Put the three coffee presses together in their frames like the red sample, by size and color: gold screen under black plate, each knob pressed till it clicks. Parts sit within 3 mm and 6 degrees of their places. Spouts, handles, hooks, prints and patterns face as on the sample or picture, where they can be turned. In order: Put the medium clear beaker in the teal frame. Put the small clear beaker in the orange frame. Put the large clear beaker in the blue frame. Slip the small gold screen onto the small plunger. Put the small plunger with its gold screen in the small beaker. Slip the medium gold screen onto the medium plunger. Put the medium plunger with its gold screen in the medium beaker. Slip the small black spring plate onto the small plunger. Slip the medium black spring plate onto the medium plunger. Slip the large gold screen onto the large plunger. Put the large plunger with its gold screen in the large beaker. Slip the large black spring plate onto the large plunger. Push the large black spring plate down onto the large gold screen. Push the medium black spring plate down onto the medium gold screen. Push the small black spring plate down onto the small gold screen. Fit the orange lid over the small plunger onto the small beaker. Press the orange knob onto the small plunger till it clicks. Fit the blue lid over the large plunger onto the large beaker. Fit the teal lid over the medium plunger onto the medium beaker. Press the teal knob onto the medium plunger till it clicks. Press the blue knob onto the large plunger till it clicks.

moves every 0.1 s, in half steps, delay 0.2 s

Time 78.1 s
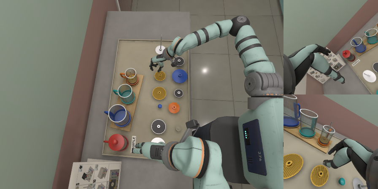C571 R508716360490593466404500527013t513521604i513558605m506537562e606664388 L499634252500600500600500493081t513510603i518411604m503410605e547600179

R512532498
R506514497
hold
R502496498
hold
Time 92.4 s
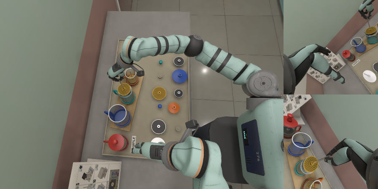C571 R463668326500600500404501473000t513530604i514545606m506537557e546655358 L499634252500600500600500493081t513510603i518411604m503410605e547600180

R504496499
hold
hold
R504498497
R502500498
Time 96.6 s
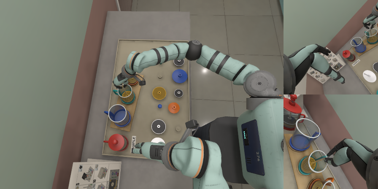C571 R463692327500600500404500473003t512528604i513551605m505537562e550669361 L499634252500600500600500493081t513510603i518411604m503410605e547600180

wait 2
R504494497
R504486499
R508480499
R528482499498498500500t501504499i500497499m500500499
R553488501496498499500t501500500i499500500m499500500
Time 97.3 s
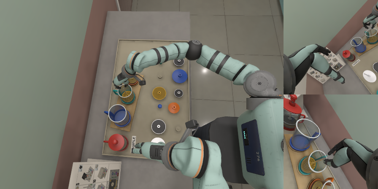C571 R463691327500600500404500473008t512525604i513554605m505537562e550669361 L499634252500600500600500493081t513510603i518411604m503410605e547600180

R578498505493496497500m499500500
R596510506493494497500t500498501i500503501m500500501
R605518507491494497500t500498500
R605526507489494496500t500497500i500503500
R602530505489492494500t500498500
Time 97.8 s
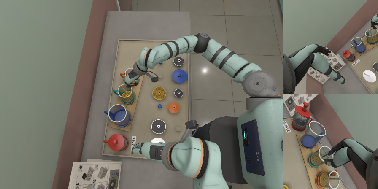C571 R479690328501600496404500470008t513525604i513554605m505537562e562669372 L499634252500600500600500493081t513510603i518411604m503410605e547600179

R600534504491492493500t500498500
R598538504491492493500i500501500e589496534
R598540506489492494500t500498500i500502500e592492527
R596546506489492496500
R594550505491494495500t500498500i500502500
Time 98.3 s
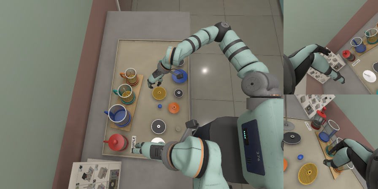C571 R507700329505599487407500464012t513523604i513557605m505537563e587668384 L499634252500600500600500493081t513510603i518411604m503410605e547600179

R590556503491494493500
R584562504491492495500e576504504
R569566503493494497500
R553568503495496497500
R533554501497498496500
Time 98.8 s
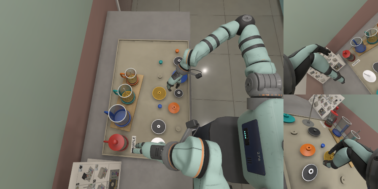C571 R532715331509597479409499458015t513521604i513559605m505537563e611664388 L499634252500600500600500493081t513510603i518411604m503410605e547600179

R514534500
R504516497
hold
R502496498
hold
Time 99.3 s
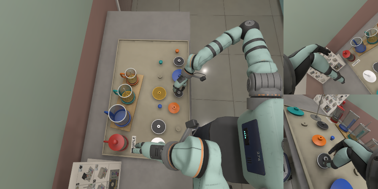C571 R539728331511597476410500457015t513520604i513559605m505537563e618671387 L499634252500600500600500493081t513510603i518411604m503410605e547601180

Rt500501500i500499500
R504504499t500503500i500498500m500500499
R504512499t500501500i499500500
R502516500t500502500i500498500
R502516500i500499500
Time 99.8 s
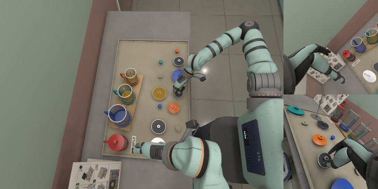C571 R540729331511597477410500457013t513522604i513558605m505537562e618672387 L499634252500600500600500493081t513510603i518411604m503410605e547600180

R502510500t500504500i500496500
R502504498i500496500
Rt500504500i500496500
Rt500504500i500495500
Rt500504500i500495500
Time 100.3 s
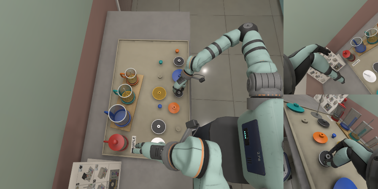C571 R539732332511597476410500457009t513524604i513555606m505537562e618675386 L499634252500600500600500493081t513510603i518411604m503410605e547600180

Rt500503499i500496499
R504492499t500508498i501491497m500500499
R504482499t501512497i502488496m500500497
R498466498t500508498i501492498
R492450501t500504499i501496499m500500497
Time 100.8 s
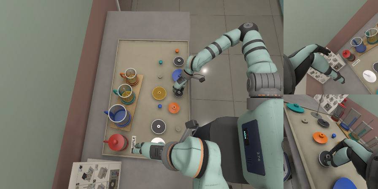C571 R540731332511597477410500457004t513527604i513551605m505537561e618674386 L499634252500600500600500493081t513510603i518411604m503410605e547601180

R475436506500504500500m500500497
R454426514500506500500
R436428519500506500500m500500498
R425434523500506500500e447496501
R419440525500506502500e439512496
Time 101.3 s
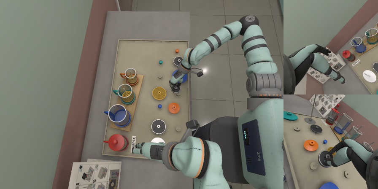C571 R531716334511597476409500459004t513527604i513551605m505537557e613664388 L499634252500600500600500493081t513510603i518411604m503410605e547600180

R417446528500508502500t501506498i501495498m500500499e434518493
R415450528500508500500t501507498i501493498
R413456526500508502500t501508498i501492498m500500498
R409460527502508502500t501509497i501491497m500500498
R407464527502508502500t501510497i501490497
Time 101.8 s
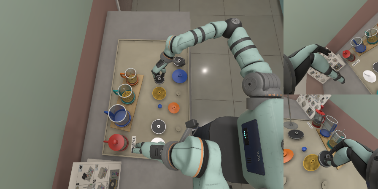C571 R508701343510596475406500465004t513528604i514551605m505537556e596666387 L499634252500600500600500493081t513510603i518411604m503410605e547600180

R407470527502506502500m500501498
R408474529502506502500t501510497
R413480528500506502500
R423490525500506502500
R446502515
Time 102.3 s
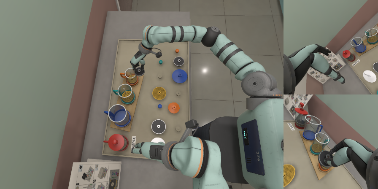C571 R481693351508596475404501471004t513528604i513551605m506538553e572669378 L499634252500600500600500493081t513510603i518411604m503410605e547600179

R471510507
R488510504
Rt501509497i501491497
Rt501505498i501495498
R504496497502500502500t500504499i500496499m500500501
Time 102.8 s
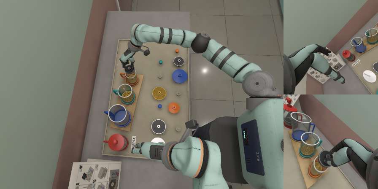C571 R470695355508596475404500473004t513528604i513551605m506538553e560669370 L499634252500600500600500493081t513510603i518411604m503410605e547600179

Rm500499502
hold
hold
R502500498502500502500
R501506496507500503500
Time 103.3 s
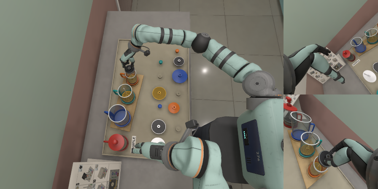C571 R470695355507597476404500473004t513528604i513552606m506537554e560669371 L499634252500600500600500493081t513510603i518411604m503410605e547600179

R503508495
R504510497
R502510498
R502510498
R502514498
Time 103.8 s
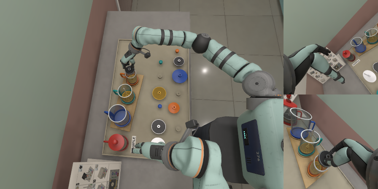C571 R470698355506597478404500473004t513528604i513552606m506537555e561671371 L499634252500600500600500493081t513510603i518411604m503410605e547600179

R502518498
R504522497
R504526497
R502522498
R502518498
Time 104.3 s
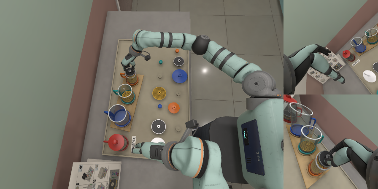C571 R470704355506597478404500473004t513528604i513552606m506537555e562673371 L499634252500600500600500493081t513510603i518411604m503410605e547600179

R502514498
R504512499
R504508497t501505499i501494498m500500501
Rt501506498i501493497
Rt501507498i502491497m500501499
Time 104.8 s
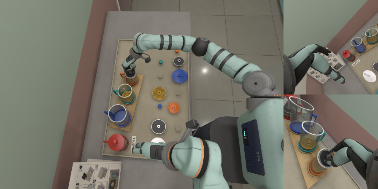C571 R470709355506597478404499473004t513528604i513552606m506537555e562676370 L499634252500600500600500493081t513510603i518411604m503410605e547600179

Rt501509497
Rt501508498i501492498
Rt500503499i500497499m500499500
R502496498t500499500i499500500m500499501
Rt500498500i500501500
R504494497t500498500i500502500
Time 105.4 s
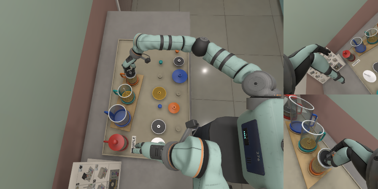C571 R470709355506597478404500473004t513528604i513552605m506537554e562676370 L499634252500600500600500493081t513510603i518411604m503410605e547600179

R504484497t500498500i500503500
R502470498t500497500i500503500
R504452497m500500502
R506436499t500497500i500502500m500501503
R519438505m500500504
